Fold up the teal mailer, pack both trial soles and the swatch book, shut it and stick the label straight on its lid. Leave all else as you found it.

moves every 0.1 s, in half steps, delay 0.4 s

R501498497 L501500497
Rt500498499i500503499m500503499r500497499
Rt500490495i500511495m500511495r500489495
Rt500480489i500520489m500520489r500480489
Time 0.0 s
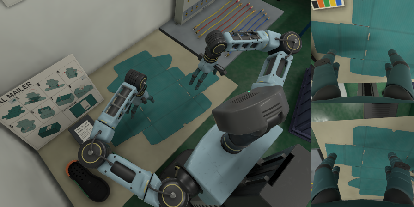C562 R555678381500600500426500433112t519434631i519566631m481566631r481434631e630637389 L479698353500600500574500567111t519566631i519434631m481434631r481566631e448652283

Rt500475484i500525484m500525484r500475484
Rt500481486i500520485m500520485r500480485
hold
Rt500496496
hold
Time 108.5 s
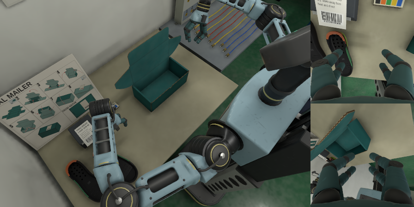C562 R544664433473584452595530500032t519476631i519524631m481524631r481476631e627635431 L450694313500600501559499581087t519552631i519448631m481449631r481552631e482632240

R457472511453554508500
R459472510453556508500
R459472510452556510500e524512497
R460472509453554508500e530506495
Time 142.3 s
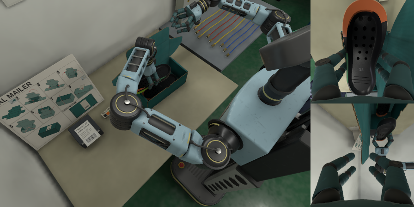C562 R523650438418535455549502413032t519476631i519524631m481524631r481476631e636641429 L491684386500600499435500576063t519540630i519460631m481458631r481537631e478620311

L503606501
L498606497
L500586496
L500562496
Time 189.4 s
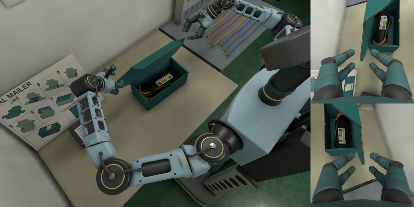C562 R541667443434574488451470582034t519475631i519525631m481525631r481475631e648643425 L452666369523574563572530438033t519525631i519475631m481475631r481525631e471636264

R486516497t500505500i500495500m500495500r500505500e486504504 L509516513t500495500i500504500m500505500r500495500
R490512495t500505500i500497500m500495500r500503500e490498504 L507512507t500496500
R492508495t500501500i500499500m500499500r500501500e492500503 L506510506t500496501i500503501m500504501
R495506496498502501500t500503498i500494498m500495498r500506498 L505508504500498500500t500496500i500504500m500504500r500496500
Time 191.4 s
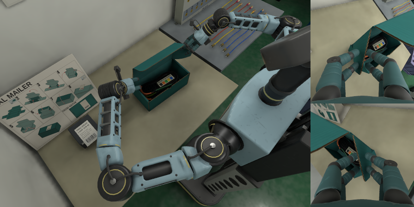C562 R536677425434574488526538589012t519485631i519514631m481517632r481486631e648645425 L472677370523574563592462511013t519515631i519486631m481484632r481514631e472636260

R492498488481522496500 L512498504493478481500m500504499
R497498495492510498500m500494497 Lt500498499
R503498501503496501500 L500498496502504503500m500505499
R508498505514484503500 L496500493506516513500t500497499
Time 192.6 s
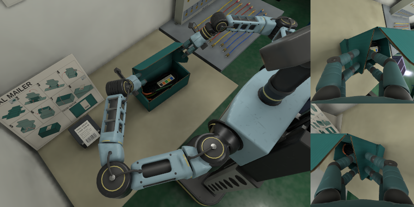C562 R534677421434574488543550576012t519485631i519514631m481512630r481486631e647645425 L476677372523574563581450529012t519514631i519486631m481487631r481514631e472635260

R509498530539456506500m500503500 L472498497515544538500t500501500m500498500
R507498522529466505500t500493500i500507500m500509501r500493500 L477496498511534529500t500507500i500494500m500492501r500506500
R503498512518480505500t500482500i500518500m500521501r500482500 L487498499506520517500t500519500i500482500m500480501r500518500
Rt500480500i500520500m500521501r500480500 Lt500520500i500480500m500479501r500519500
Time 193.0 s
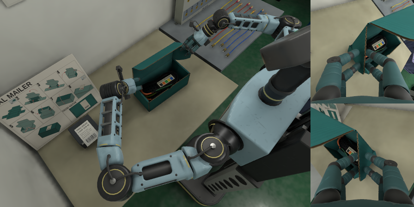C562 R537677426434574488511526596011t519486631i519514631m481511630r481486631e649644425 L470677370523574563596474495010t519513631i519486631m481489630r481514631e472636260

R503498501503498501500r500485500 Lr500515500
Lt500507500i500492500
R502498499 Lm500496500
R502496499 L502496496
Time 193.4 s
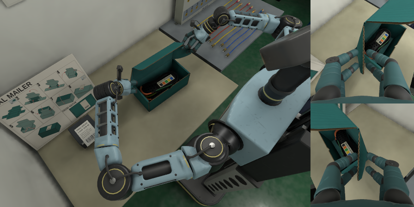C562 R537677430434574487492510599032t519476631i519523631m481523631r481477631e649644424 L467677370524574563597490476030t519524631i519477631m481478631r481523631e472637260

R511484498 L501482487
R524466497 L499466477
R540446496 L498446463
R549434495496500498500 L496434453498498497500
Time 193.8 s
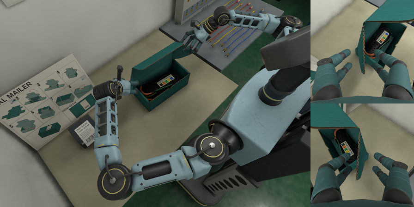C562 R537677430434574488492509599053t519465631i519534631m481534631r481466631e649644424 L466677370523574563596491475052t519534631i519466631m481466631r481534631e472637260

R549444507473508491500 L484444453487492473500
R541462519446518482500 L473462461477484446500
R531480535426526476500 L462480474468478423500
R519486540416528473500 L459488488462474415500
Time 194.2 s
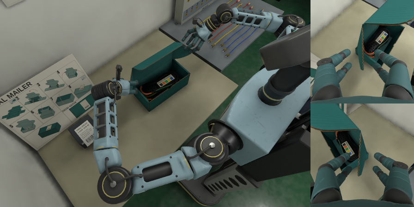C562 R541671430434574488492509599053t519465631i519534631m481534631r481466631e653641423 L466671366523574563597491476052t519534631i519466631m481466631r481534631e473635256

R500488538415530474500 L467490507461472413500e477500583
R482488531415530474500 L478490526461472413500
R467492523416530473500 L487492539462472415500
R458496520415528471500 L494496546462472415500
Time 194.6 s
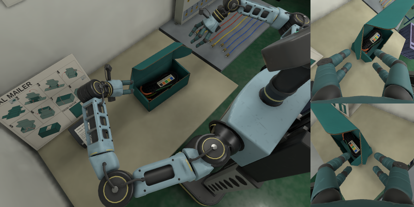C562 R548665433439574473505538592053t519465631i519535631m481534631r481466631e651641424 L462664360540572557591460488052t519534631i519466631m481466631r481534631e472635261

R454498517415528471500e417516515 L498500549462472415500
R454498513416530473500 L500500548463472417500
R455498512419530473500 L500500545465474418500
R460498511425528475500 L502500541468476423500
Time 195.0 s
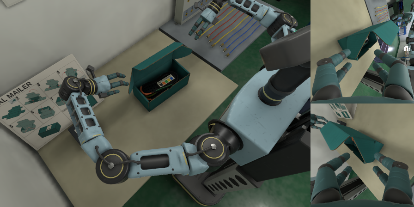C562 R545663438443563448527575561053t519465631i519535631m481534631r481466631e639645428 L458663364564557551560421514052t519534631i519466631m481466631r481534631e469636277

R468498509437522479500 L503500534474480436500
R475500506453518485500 L504502526479484452500
R487500501471510492500 L504500514486490471500
hold
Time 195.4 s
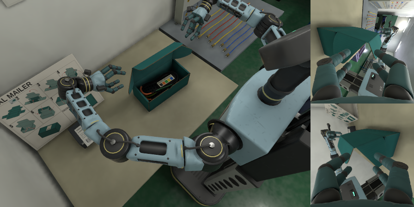C562 R537662440442543431547587514053t519465631i519535631m481534631r481466631e627648429 L458662372579533552513408538052t519534631i519466631m481466631r481534631e470641291

hold
hold
hold
R501502483502502499500 L512500500498502504500
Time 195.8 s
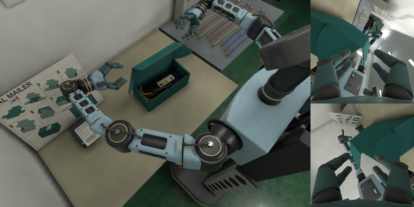C562 R533662442438529427555583487053t519465631i519535631m481534631r481466631e623649429 L458662376581518556486414548052t519534631i519466631m481466631r481534631e471644295

R500504467 L523502499494506509500
R500508448500504500500 L539504499490512514500
R502510437 L548504498486516516500
R500510433 L553506494490512514500
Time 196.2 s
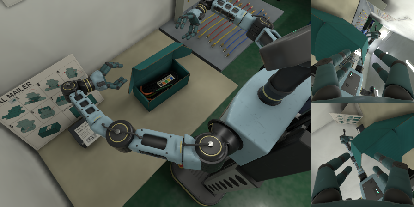C562 R533662441438528427555582486053t519465631i519535631m481534631r481466631e623650429 L458662377581517556484415549052t519534631i519466631m481466631r481534631e472644295

R501506438 L555504493
R496504446 L552504493
R493500452 L547502496
R488500458 L543500501
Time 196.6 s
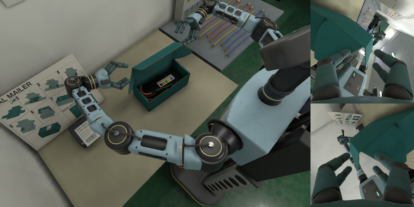C562 R533664432437529428555582485053t519465631i519535631m481534631r481466631e631652428 L465663377583527549494417556052t519534631i519466631m481466631r481534631e471642293

R485500465 L539500506e498494489
R485500472i500499500 L531500508e499494498
R489502479501500502500 L524500508
R499508477506500506500 L523508495506500506500
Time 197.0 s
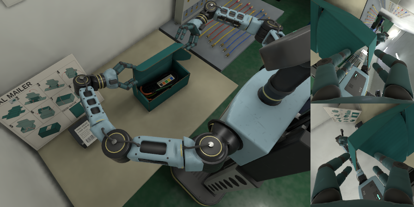C562 R531664424437529428555582485054t519465631i519535631m481534631r481466631e634652427 L473664376583529548496417556052t519534631i519466631m481466631r481534631e470643286

R513518473515500512500 L526518481515500512500
R527528461526500522500i500498501 L534528464527500521500
R538536452535500530500 L539536454537500529500
R542542447543500534500 L543542449541502535500
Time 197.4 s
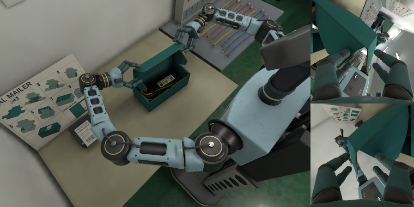C562 R529665420437529428554583486054t519465631i519535631m481534631r481466631e634653427 L477665378583529548497417556053t519534631i519465631m481466631r481534631e470642284

R542546450549498533500 L540548448543502541500
R539546456556498524500i500501500 L534546452535502547500
R536544463558498513500 L527544457525502555500
R535544469563500505500i500502500 L522542460517500560500
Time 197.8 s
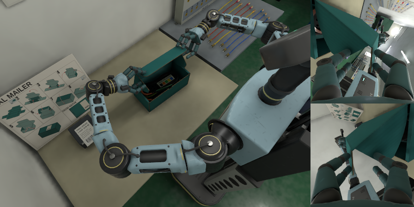C562 R534670414432531434541591501052t519465631i519533631m481534631r481465631e644652424 L483670371578532553510409540052t519534631i519466631m481466631r481534631e470644272

R532544472562502501500 L521544463514498562500
R532544475561504499500t500501500 L518544465512494559500
R528542477558506498500 L516542469512494556500
R521536482548508500500 L513534475510492546500
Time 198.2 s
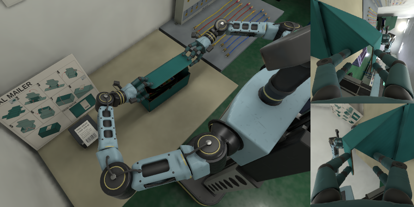C562 R540678408428544446531590531053t519464631i519534631m481534631r481465631e654648421 L488678364567544559537410524053t519535631i519466631m481466631r481535631e473643259

R515528486536506501500t500502499 L510526482508494535500
R509516492522504500500 L505516490506496520500t500499500
Rt500502499
Rt500502500 L502502499
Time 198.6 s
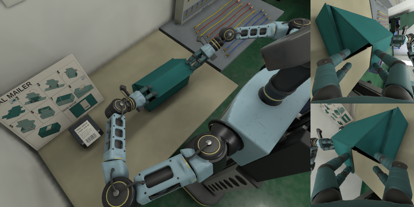C562 R545686404427559466533574558054t519464631i519535631m481534631r481465631e661642418 L490686359548559565564426520053t519535631i519465631m481466631r481535631e476640249

R500498500 L502498499498500501500
R498488504492500495500 L499488503492500495500
R494474509484500486500t499502500 L494472509483500487500
R486454519471500476500 L486452519471500476500t500499500
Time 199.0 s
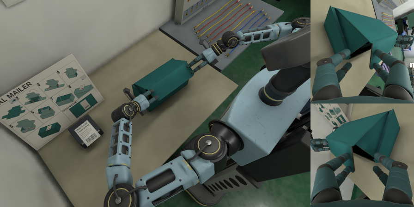C562 R546688404426562473534569564054t519465631i519535631m481534631r481465631e662641418 L490688358541561567570431520053t519535631i519465631m481466631r481535631e478639247

R478438528460500466500 L478438528460500466500
R471430537452500462500t500502500 L471430537452500462500e462486597
R467430542451500460500e404526540 L467430542451500460500e464484608
R469440537457500466500 L470440538457500466500
